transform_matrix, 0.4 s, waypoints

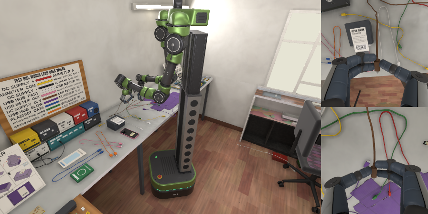R 294 -326 902, 14 -6 -99, 24 -97 10, 6, tips 0 -13 127, 12 10 129, -12 10 130. L 425 -57 1034, 16 -7 -99, -83 -54 -10, 6, tips 0 18 127, 12 -5 129, -12 -5 130. Base. Camera 353 1277 1757, -15 -85 -50, -99 16 2
right matrix: 0.960 0.244 0.136 0.294 0.254 -0.965 -0.064 -0.326 0.116 0.096 -0.989 0.902; gripper: 0.006; thumb: 0.000 -0.013 0.127; index: 0.012 0.010 0.129; middle: -0.012 0.010 0.130
left matrix: 0.528 -0.835 0.156 0.425 -0.838 -0.542 -0.066 -0.057 0.140 -0.096 -0.986 1.034; gripper: 0.006; thumb: 0.000 0.018 0.127; index: 0.012 -0.005 0.129; middle: -0.012 -0.005 0.130
base: 0.000 0.000 0.000

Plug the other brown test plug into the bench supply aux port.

right matrix: 0.944 0.303 0.131 0.299 0.314 -0.947 -0.072 -0.309 0.102 0.109 -0.989 0.913; gripper: 0.000; thumb: 0.000 -0.009 0.125; index: 0.012 0.006 0.127; middle: -0.012 0.005 0.128
left matrix: 0.449 -0.803 0.393 0.399 -0.785 -0.564 -0.257 -0.032 0.428 -0.193 -0.883 1.122; gripper: 0.000; thumb: 0.000 0.013 0.125; index: 0.012 -0.002 0.127; middle: -0.012 0.000 0.127
